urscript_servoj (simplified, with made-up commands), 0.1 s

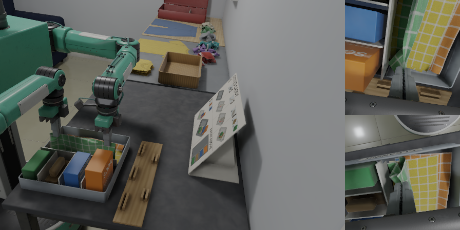R joints 95 44 -90 139 -86 93 -93, 370 -160 911, 2 -6 -100, -13 99 -6, 2. L joints 92 1 -89 81 92 -88 88, 558 -140 912, 1 -5 -100, -13 99 -6, 2. Torso joints 537. Base. Camera 911 -822 1523, -16 83 -53, 96 26 11
right: servoj([1.6515, 0.7742, -1.5738, 2.4186, -1.5086, 1.6286, -1.6295])
right: rq_move(251)
left: servoj([1.6097, 0.0123, -1.5550, 1.4162, 1.5977, -1.5343, 1.5382])
left: rq_move(250)
set_torso([0.537])
set_base([0.000, 0.000, 0.0000])

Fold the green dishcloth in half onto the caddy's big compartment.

right: servoj([1.6421, 0.7210, -1.5970, 2.4099, -1.5333, 1.6445, -1.5866])
right: rq_move(255)
left: servoj([1.5868, 0.0558, -1.5515, 1.4662, 1.5776, -1.4965, 1.5431])
left: rq_move(255)
set_base([0.000, 0.000, -0.0002])
